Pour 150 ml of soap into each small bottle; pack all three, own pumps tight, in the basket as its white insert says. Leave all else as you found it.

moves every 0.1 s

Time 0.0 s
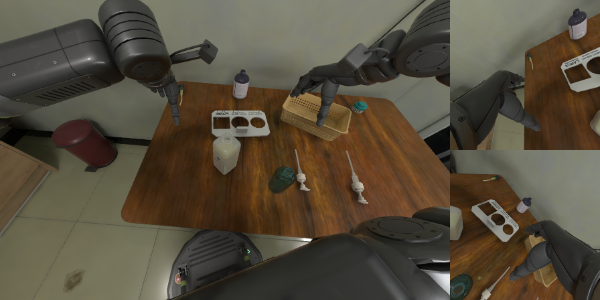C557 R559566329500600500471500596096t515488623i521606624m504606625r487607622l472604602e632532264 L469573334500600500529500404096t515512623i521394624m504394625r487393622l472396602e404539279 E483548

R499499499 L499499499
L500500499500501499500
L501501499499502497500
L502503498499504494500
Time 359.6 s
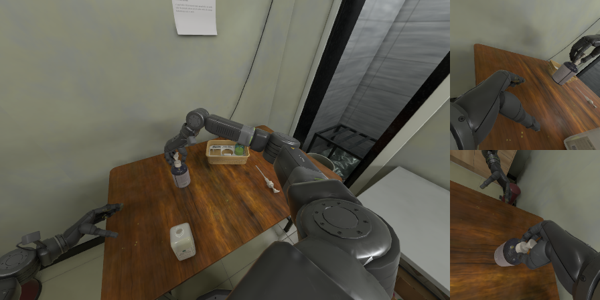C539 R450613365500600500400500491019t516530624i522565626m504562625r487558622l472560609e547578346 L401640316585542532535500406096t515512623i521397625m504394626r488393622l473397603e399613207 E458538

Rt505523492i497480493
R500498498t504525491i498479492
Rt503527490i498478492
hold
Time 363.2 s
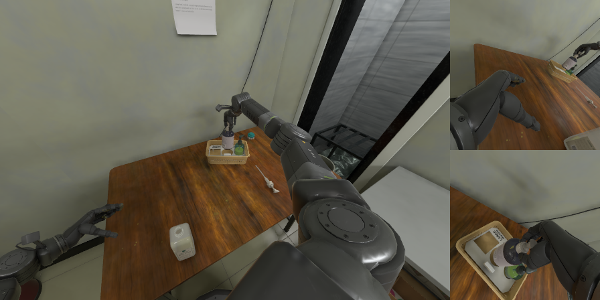C539 R510614438500600500466500594019t513530624i522565626m504563626r487558622l472560609e557571347 L405641316585542531535500406096t515512623i521397625m504394626r488393622l473397603e402613207 E458538

hold
Rt505526491i498478492
hold
R500497498
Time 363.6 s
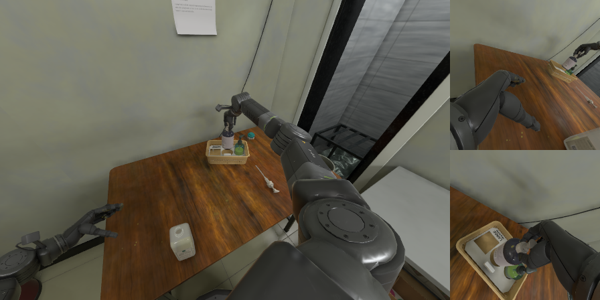C539 R510614438500600500466500594019t514530624i521566626m504562626r487558622l472560609e557571347 L405641317585542531535500406096t515512623i521397625m504394626r488393622l473397603e402613207 E458538

L499499498
hold
Rt504524491i499478492
hold
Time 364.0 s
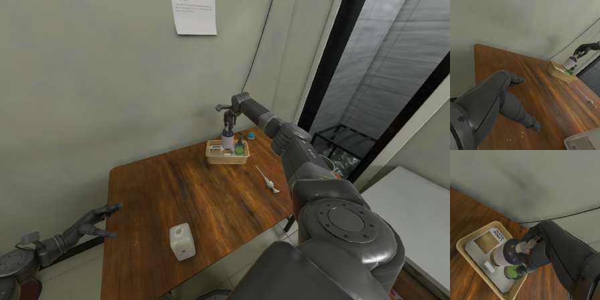C539 R510614438500600500466500594019t515530624i521566626m504562626r487558622l472560609e557571347 L405641316585542531535500406096t515512623i521397625m504394626r488393622l473397603e402613207 E458538

Ri499479492
hold
hold
hold
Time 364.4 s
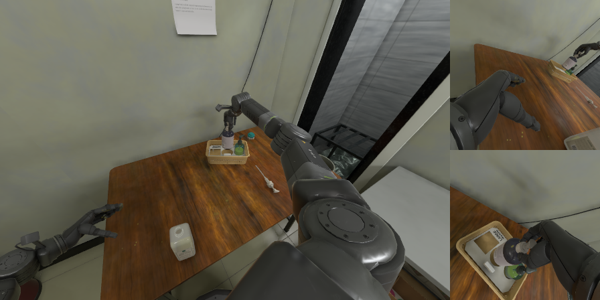C539 R510614438500600500466500594019t515530624i521566626m504562625r487558622l472560609e557571347 L405641316585542531535500406096t515512623i521397625m504394626r488393622l473397603e402613207 E458538

hold
hold
hold
hold
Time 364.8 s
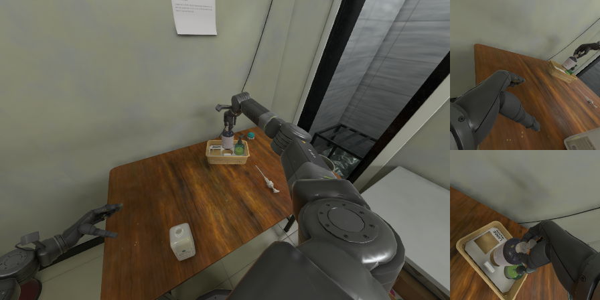C539 R510614438500600500466500594019t515530624i521566626m504562625r487558622l472560609e557571347 L405641316585542531535500406096t515512623i521397625m504394626r488393622l473397603e402613207 E458538

hold
hold
R499498498501500500500
R499500498
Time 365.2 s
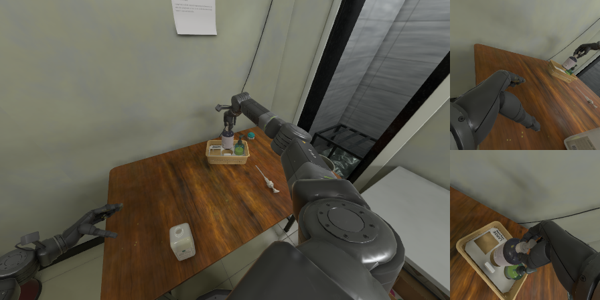C539 R510614438500600501466499594019t515530624i521566626m504562625r487558622l472560609e557571347 L405641316585542531535500406096t515512623i521397625m504394626r488393622l473397603e402613207 E458538

R499504498501500499500
R499508499501499499500
R498512499502499499500
R499514498e501504499
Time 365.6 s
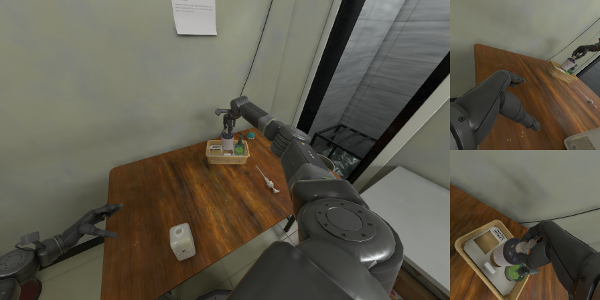C539 R509618438501600503465498594019t515530624i521566626m504562625r487558622l472560609e557573346 L405641316585542531535500406096t515512623i521397625m504394626r488393622l473397603e402613207 E458538

R499515498
R501513498
R500510498
R500504499
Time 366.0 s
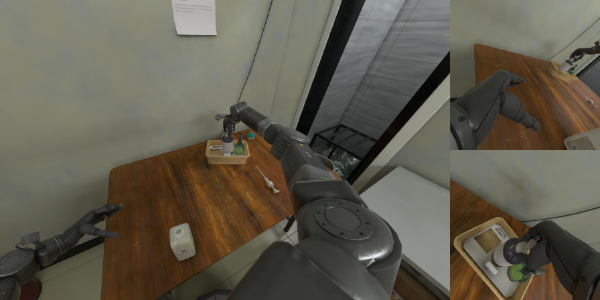C539 R509624438501600503465498594019t515530624i521566626m504562625r487558622l472560609e557574346 L405641316585542531535500406096t515512623i521397625m504394626r488393622l473397603e402613207 E458538

R500501498
R500499498
hold
hold
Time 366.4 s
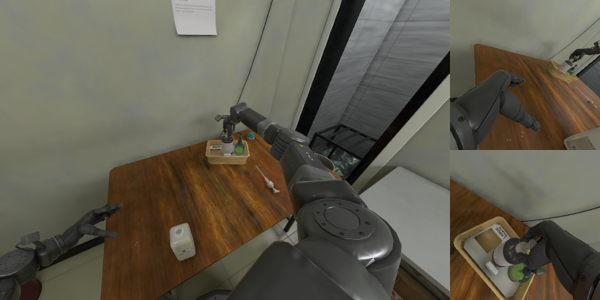C539 R509625438501600503465498594019t515530624i521566626m504562625r487558622l472560609e557575346 L405641316585542531535500406096t515512623i521397625m504394626r488393622l473397603e402613207 E458538

hold
hold
hold
Rt504525491i499478492m500495498
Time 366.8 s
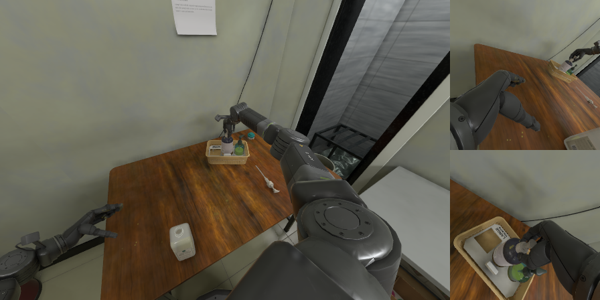C539 R509625438501600503465498594019t515530624i521566626m504562625r487558622l472560609e557575346 L405641316585542531535500406096t515512623i521397625m504394625r488393622l473397603e402613207 E458538

hold
hold
hold
R501498499
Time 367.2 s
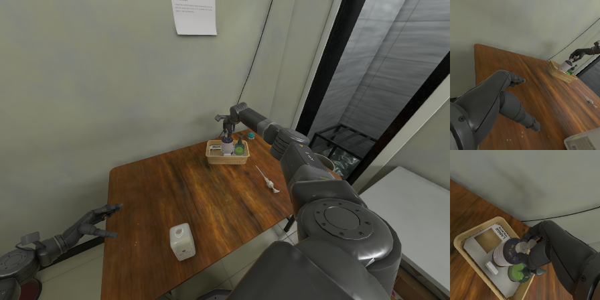C539 R509625438501600503465498594019t515530624i522565626m504562625r487558622l472560609e557575346 L405641316585542531535500406096t515512623i521397625m504394625r488393622l473397603e402613207 E458538

R501499499
R501501498
R501502498t504524491i498479492m501496498
R501503498
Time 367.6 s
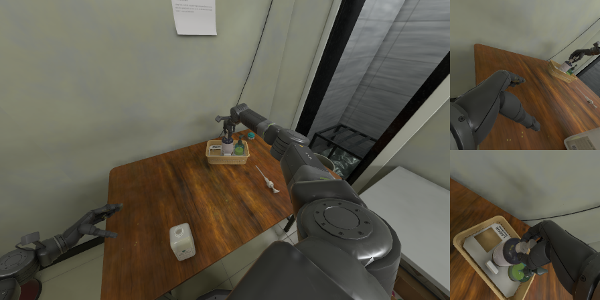C539 R510626438501600503465498594019t515530624i522566626m504562625r487558622l472560609e557575346 L405641316585542531535500406096t515512623i521397625m504394626r488393622l473397603e402613207 E458538

R501504499
R500504499t504526491i498478492
R500504499t504527489i498477491m500495498
R500502498500500499500
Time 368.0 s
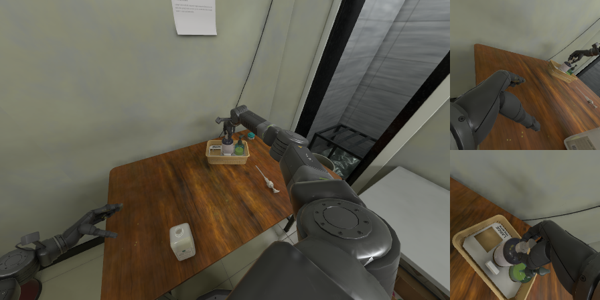C539 R510628438501600503465497594019t516530624i522565626m504562625r487558622l472560609e556576346 L405641316585542532535500406096t515512623i521397625m504394626r488393622l473397603e402613207 E458538

R501503498
Rt504529488i498476490
R501502499t504531487i498475490m500495498
Rt504533486i497474489
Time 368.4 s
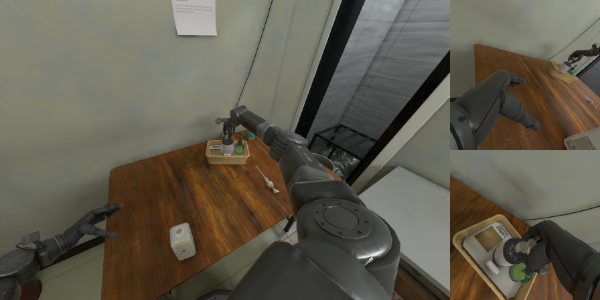C539 R510628439501600503465498594018t516530624i524565626m504561624r487558622l472560609e556576346 L405641317585542532535500406096t515512623i521397625m504394626r488393622l473397603e402613208 E458538

Rm500495498
Ri498474490
Ri503475491
R502501499
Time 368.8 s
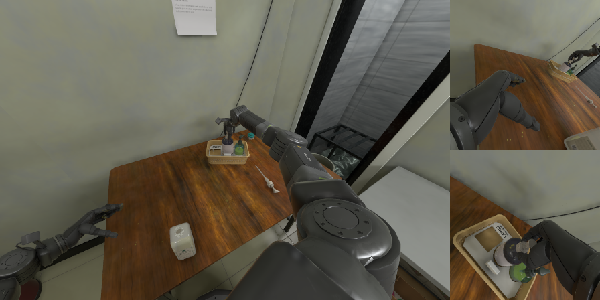C539 R510628439501600503465498594018t517530624i520566626m503561624r487558622l472560609e556576346 L405641317585542532535500406096t515512623i521397625m504394626r488393622l473397603e402613208 E458538

R502500499t502529489i500476491m501497499
R502498499t502528489
R501496499
R501493498t501527489
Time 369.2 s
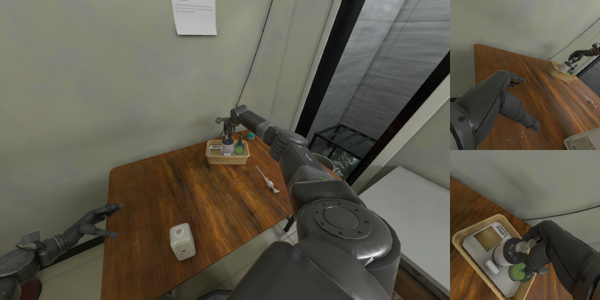C539 R510628439502600503465498594019t517530624i521566626m504561625r487558622l472560609e556576346 L405641317585542531535500406096t515512623i521397625m504394626r488393622l473397603e402613207 E458538

R501492498
R501492498
R500494498500500501500
R499495498
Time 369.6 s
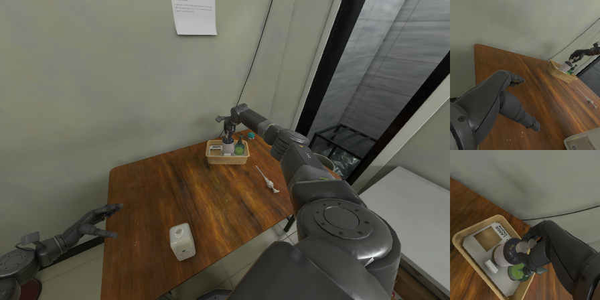C539 R510626438501600502465498594019t515530624i521566626m504562625r487558622l472560609e557575346 L405641316585542532535500406096t515512623i521397625m504394626r488393622l473397603e402613207 E458538

hold
R500497499
hold
hold
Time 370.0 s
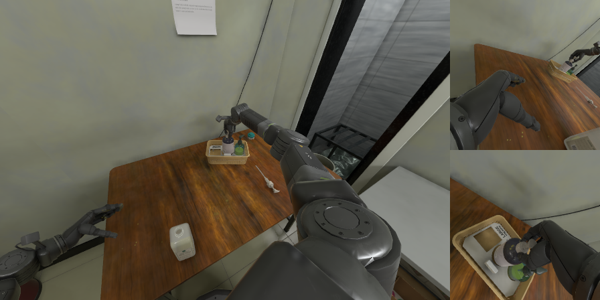C539 R510626438501600502465498594019t515530624i521566626m504562625r487558622l472560609e557575346 L405641316585542531535500406096t515512623i521397625m504394625r488393622l473397603e402613207 E458538

hold
hold
hold
hold
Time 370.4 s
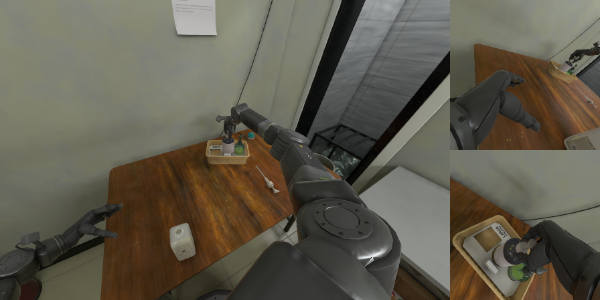C539 R510626438501600502465498594019t515530624i521566626m504562625r487558622l472560609e557575346 L405641316585542531535500406096t515512623i521397625m504394625r488393622l473397603e402613207 E458538

hold
R499498498
hold
R498499498
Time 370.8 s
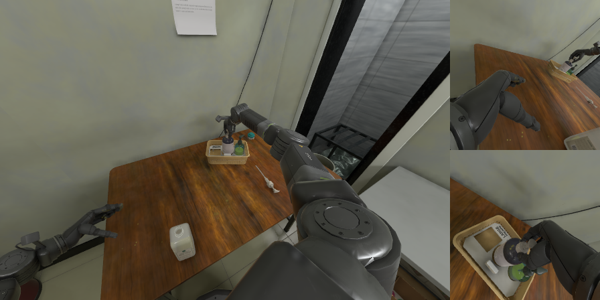C539 R510626438501600502465498594019t515530624i521566626m504562625r487558622l472560609e557575346 L405641316585542531535500406096t515512623i521397625m504394626r488393622l473397603e402613207 E458538

R498500498
R498502498
R499503498
R499503499
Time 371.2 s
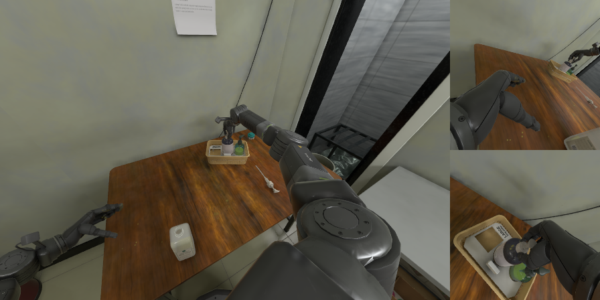C539 R509628438501600502465498594019t515530624i521566626m504562625r487558622l472560609e556576346 L405641316585542531535500406096t515512623i521397625m504394626r488393622l473397603e402613207 E458538

R499503499
R500502498
R500501498
hold
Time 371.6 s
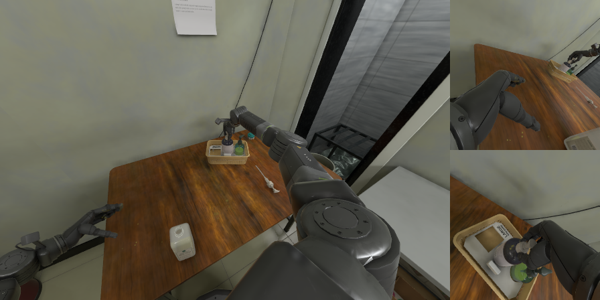C539 R509629438501600502465498594019t515530624i521566626m504562625r487558622l472560609e556577346 L405641316585542531535500406096t515512623i521397625m504394625r488393622l473397603e402613207 E458538

hold
hold
R500499498
R500501498t502526490
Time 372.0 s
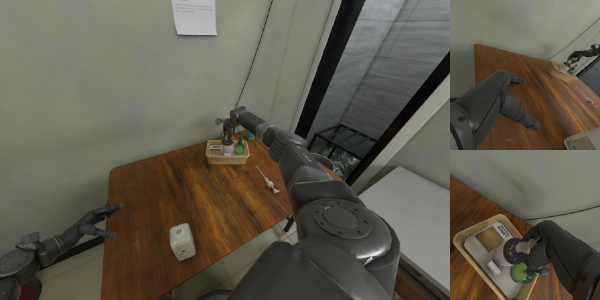C539 R509630438501600502465498594019t515530624i521566626m504562625r487558622l472560609e555577346 L405641316585542531535500406096t515512623i521397625m504394626r488393622l473397603e402613207 E458538

R500504498
R500506498
R500508498
R500509499
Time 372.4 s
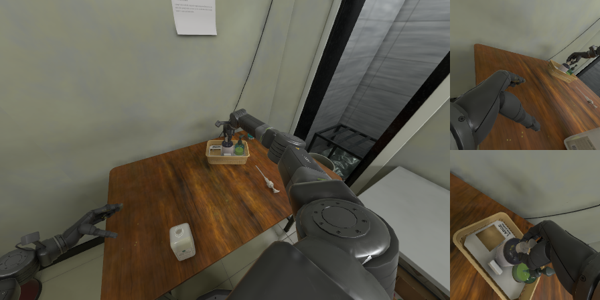C539 R509633438501600502465498594019t515530624i521566626m504562625r487558622l472560609e555578345 L405641316585542531535500406096t515512623i521397625m504394626r488393622l473397603e402613207 E458538

R500508499
R501506498
R500502498
R500500498
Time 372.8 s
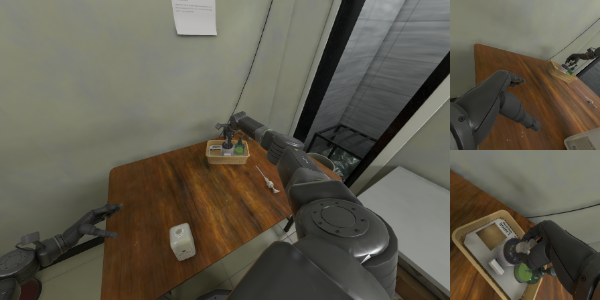C539 R509636438501600502465498594019t515530624i521566626m504562625r487558622l472560609e554580345 L405641316585542531535500406096t515512623i521397625m504394626r488393622l473397603e402613207 E458538

hold
hold
hold
hold
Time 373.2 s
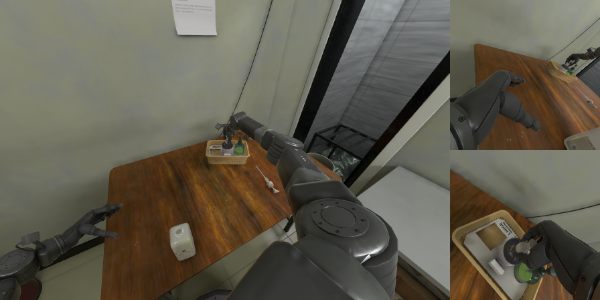C539 R509636438501600502465498594019t514530624i521566626m504562625r487558622l472560609e554580345 L405641316585542531535500406096t515512623i521397625m504394626r488393622l473397603e402613207 E458538

hold
hold
R500500499t502517495i499485495m500497499
Rt500503500i500497500m500499500
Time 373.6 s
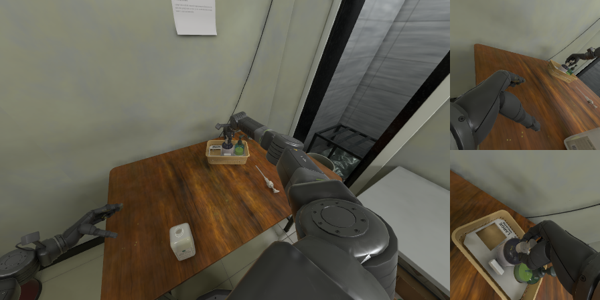C539 R509636438501600503465498594020t514529624i521566626m504562625r487558622l472560609e554580345 L405641316585542532535500406096t515512623i521397625m504394626r488393622l473397603e402613207 E458538

Rt500499500i500501500m500501500r500501500l500501500
Rt500499500i500502500m500502500r500502500l500502500
Rt500499500i500502500m500503500r500503500l500503500
R500499498t500498500i500502500m500503500r500503500l500503500
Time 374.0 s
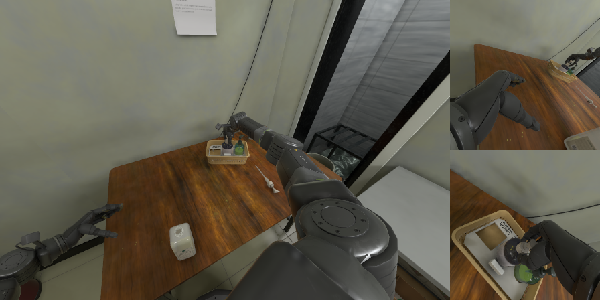C539 R509637438501600502465498594025t514527624i521568626m504565625r487560622l472562609e553580345 L405641317585542531535500406096t515512623i521397625m504394626r488393622l473397603e402613207 E458538

Rt501493500i500506500m500507500r500510500l500510500
Rt501488500i500510499m500512500r500516500l500514501
Rm500511500r500513500l500514500
Rr500510500l500510499
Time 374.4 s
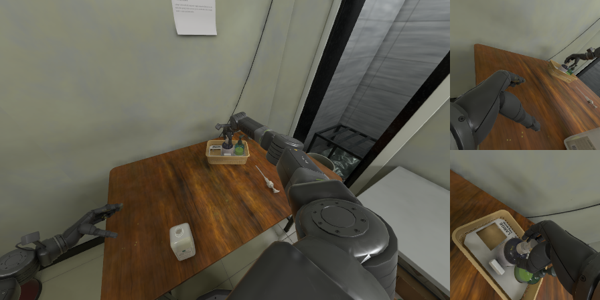C539 R509637438501600502465498594046t515516624i521578625m504577625r487575622l472577610e554580345 L405641316585542531535500406096t515512623i521397625m504394626r488393622l473397603e402613207 E458538

Rt500498500l500505499
hold
hold
hold
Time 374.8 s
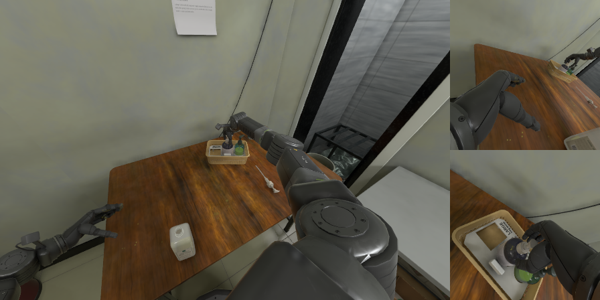C539 R509637438501600502465498594048t515515624i521579625m504578625r487579622l472581609e554580345 L405641316585542531535500406096t515512623i521397625m504394625r488393622l473397603e402613207 E458538

hold
hold
hold
hold
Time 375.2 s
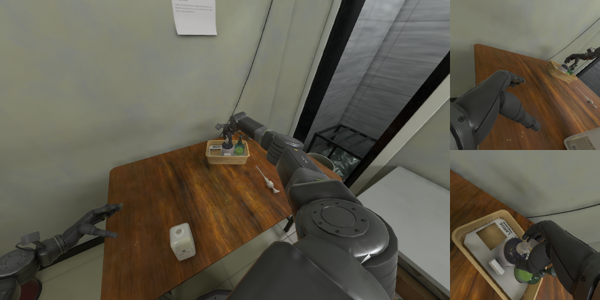C539 R509637438501600502465498594048t515515624i521579625m504578625r487579622l472581609e554580345 L405641316585542531535500406096t515512623i521397625m504394626r488393622l473397603e402613207 E458538

hold
R500496498
R500493498
R500487499
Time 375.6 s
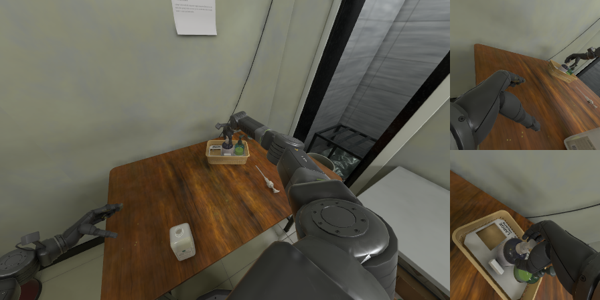C539 R509635438501600502465498594048t515515624i521579625m504578625r487579622l472581609e554579345 L405641316585542531535500406096t515512623i521397625m504394626r488393622l473397603e402613207 E458538

R500481499
R500475499
R500470498
R499465498
